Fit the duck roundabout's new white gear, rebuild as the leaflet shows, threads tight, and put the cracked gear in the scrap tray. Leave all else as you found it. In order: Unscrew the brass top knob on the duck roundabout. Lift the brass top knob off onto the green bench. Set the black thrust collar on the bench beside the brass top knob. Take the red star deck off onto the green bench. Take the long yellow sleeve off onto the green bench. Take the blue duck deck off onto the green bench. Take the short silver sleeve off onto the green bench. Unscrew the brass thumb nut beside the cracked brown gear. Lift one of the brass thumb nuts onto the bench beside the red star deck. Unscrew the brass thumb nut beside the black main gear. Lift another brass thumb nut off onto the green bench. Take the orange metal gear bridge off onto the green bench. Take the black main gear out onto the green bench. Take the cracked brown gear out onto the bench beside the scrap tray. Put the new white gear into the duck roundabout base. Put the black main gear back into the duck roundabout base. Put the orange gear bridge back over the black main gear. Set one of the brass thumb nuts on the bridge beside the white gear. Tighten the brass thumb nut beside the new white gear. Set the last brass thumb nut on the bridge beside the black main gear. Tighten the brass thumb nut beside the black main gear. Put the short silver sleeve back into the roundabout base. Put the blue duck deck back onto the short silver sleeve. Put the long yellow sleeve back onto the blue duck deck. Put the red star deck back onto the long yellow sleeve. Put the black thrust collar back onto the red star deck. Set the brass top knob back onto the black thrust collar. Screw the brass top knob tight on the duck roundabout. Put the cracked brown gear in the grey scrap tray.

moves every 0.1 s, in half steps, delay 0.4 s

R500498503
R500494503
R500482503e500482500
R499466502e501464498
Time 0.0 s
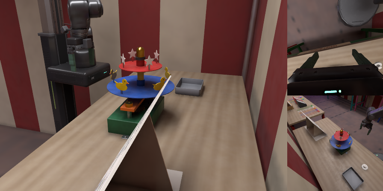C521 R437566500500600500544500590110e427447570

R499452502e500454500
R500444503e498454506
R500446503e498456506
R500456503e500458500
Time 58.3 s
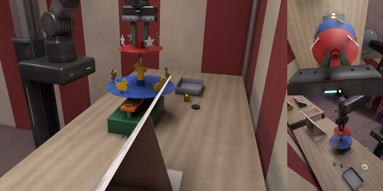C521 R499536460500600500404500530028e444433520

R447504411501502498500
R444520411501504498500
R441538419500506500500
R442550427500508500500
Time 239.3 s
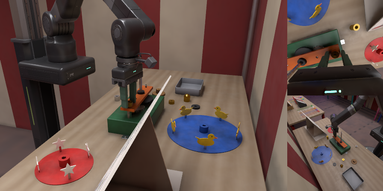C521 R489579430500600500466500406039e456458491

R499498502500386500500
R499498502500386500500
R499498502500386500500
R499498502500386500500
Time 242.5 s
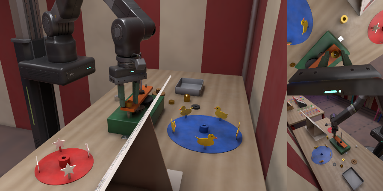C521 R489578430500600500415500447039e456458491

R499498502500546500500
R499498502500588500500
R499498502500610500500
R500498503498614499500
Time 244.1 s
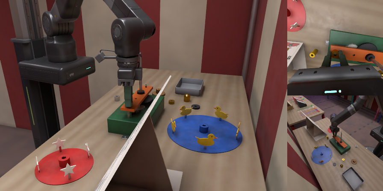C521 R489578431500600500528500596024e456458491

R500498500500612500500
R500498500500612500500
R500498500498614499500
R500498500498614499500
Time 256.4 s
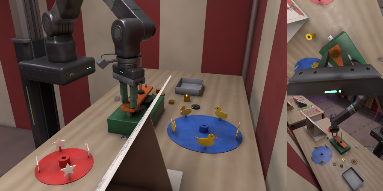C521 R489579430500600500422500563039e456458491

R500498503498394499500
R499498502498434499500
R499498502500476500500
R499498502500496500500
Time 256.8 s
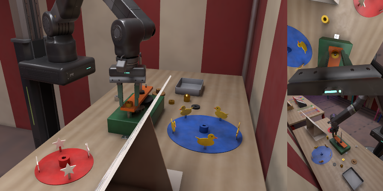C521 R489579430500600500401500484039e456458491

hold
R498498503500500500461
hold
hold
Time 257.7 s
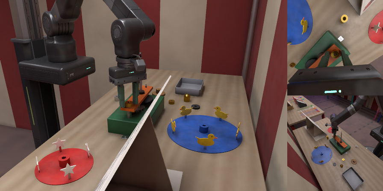C521 R489579430500600500415500447025e456458491

R499498502500588500500
R499498502500610500500
R499498502500614500500
R499498502500614500500
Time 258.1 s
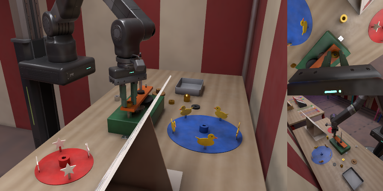C521 R489579430500600500409500459025e456458491

R499498502500614500500
R499498502500614500500
R499498502500614500500
R499498502500614500500
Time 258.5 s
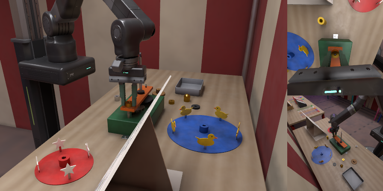C521 R489579430500600500408500538025e456458491

R499498502500614500500
R499498502500614500500
R499498502500614500500
R499498502500614500500
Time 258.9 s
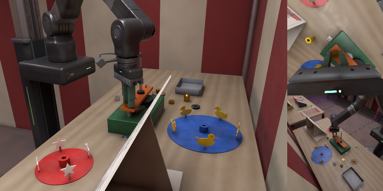C521 R489579430500600500467500594025e456458491

R499498502500614500500
R499498502500612500500
R499498502500612500500
R499498502500614500500
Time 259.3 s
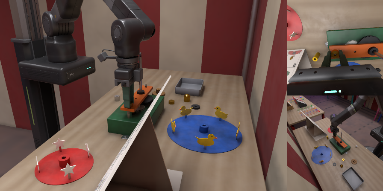C521 R489579430500600500548500588025e456458491

R499498502500614500500
R499498502500614500500
R499498502500614500500
R499498502500614500500
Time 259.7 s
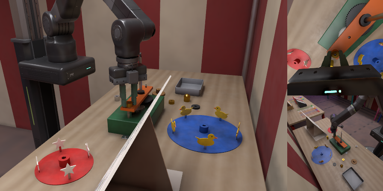C521 R489579430500600500597500524025e456458491

R499498502500614500500
R499498502498614499500
R499498502498614499500
R499498502498614499500
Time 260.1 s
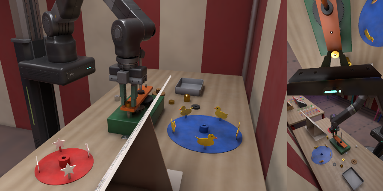C521 R489579430500600500583500444025e456458491

R499498502498614499500
R499498502498614499500
R499498502500606500500
R499498502500568500500
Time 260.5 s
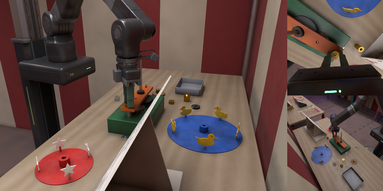C521 R489579430500600500514500401025e456458491

hold
hold
hold
R499498502500500500514
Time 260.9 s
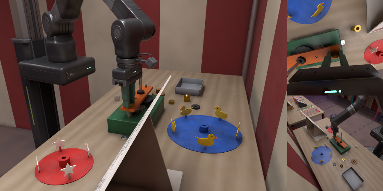C521 R489579430500600500447500415025e456458491

hold
hold
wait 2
R500498503
R500498503500474500500
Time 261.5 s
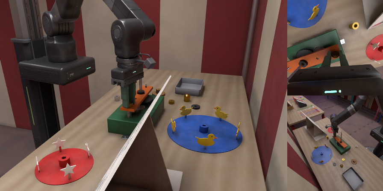C521 R489579430500600500445500416039e456458491

R500498503498430499500
R499498502498400499500
R499498502500388500500
R499498502500386500500
R500498503500386500500
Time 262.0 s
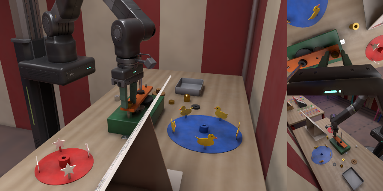C521 R489579430500600500457500410039e456458491

R498498503500386500500
R498498503500386500500
R499498502500386500500
R500498503498386499500
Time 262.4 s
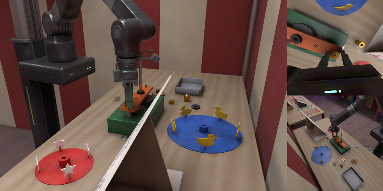C521 R489579430500600500537500407039e456458491

R500498503500388500500
R499498502500388500500
R499498502500386500500
R499498502500386500500
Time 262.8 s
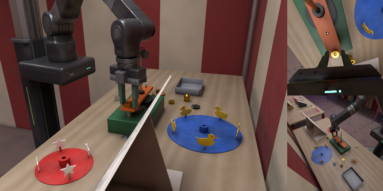C521 R489579430500600500594500465039e456458491

R500498503498386499500
R500498503498386499500
R498498503499386502500
R499498502499386502500
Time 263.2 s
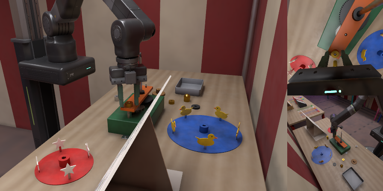C521 R489579430500600500589500546039e456458491

R499498502500386500500
R499498502500388500500
R499498502500388500500
R500498503500386500500
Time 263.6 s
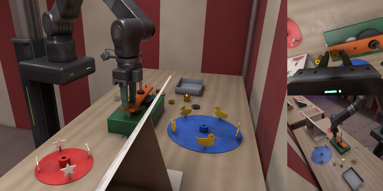C521 R489579430500600500525500597039e456458491

R499498502498386499500
R498498503498386499500
R498498503500386500500
R500498503500386500500
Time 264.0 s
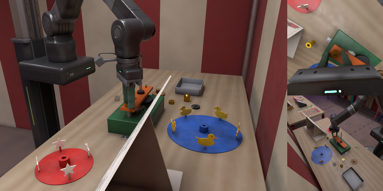C521 R489579430500600500446500584039e456458491

R500498503500386500500
R499498502500386500500
R499498502498412499500
R499498502498456499500
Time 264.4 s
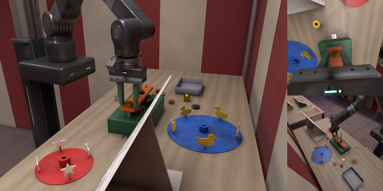C521 R489579430500600500401500516039e456458491

hold
hold
R500498503500502500461
hold
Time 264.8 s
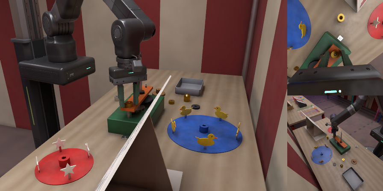C521 R489579430500600500415500448039e456458491

R499498502500500500500
hold
hold
hold
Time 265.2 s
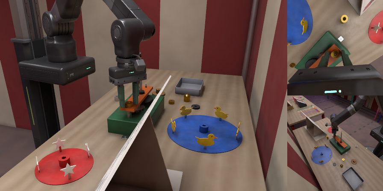C521 R489579430500600500415500447039e456458491

R499500502500522500500
R499500502500562500500
R499500502500592500500
R500500503500602500500
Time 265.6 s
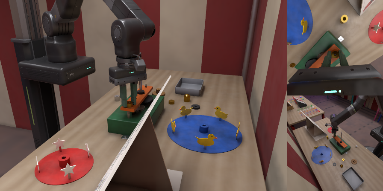C521 R489579430500600500415500447024e456458491

R500500503500604500500
R500500503500604500500
R500500503500604500500
R500500503500602500500
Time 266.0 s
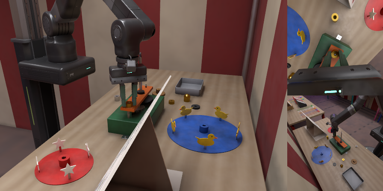C521 R489579430500600500400500492024e456458491

R500500503500602500500
R500498503500604500500
R500498503500604500500
R500498503500602500500
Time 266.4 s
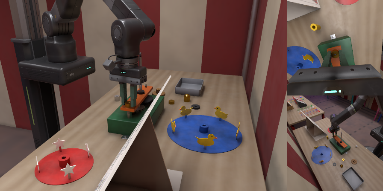C521 R489579430500600500423500563024e456458491

R500498503500604500500
R500498503500604500500
R499498502500606500500
R499498502500608500500
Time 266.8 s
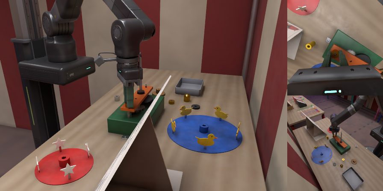C521 R489579430500600500487500599024e456458491

R499498502498584499500
R499498502498542499500
hold
hold
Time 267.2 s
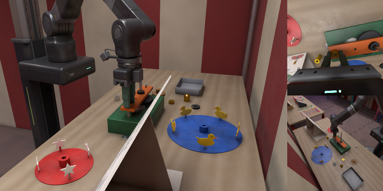C521 R489579430500600500558500581025e456458491

R500498503500504500518
hold
hold
R499498502500502500500
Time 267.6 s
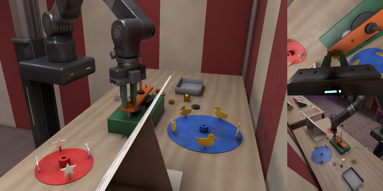C521 R489579430500600500578500563025e456458491

R499496502
R499476502
R500456503
R508452509500496500500
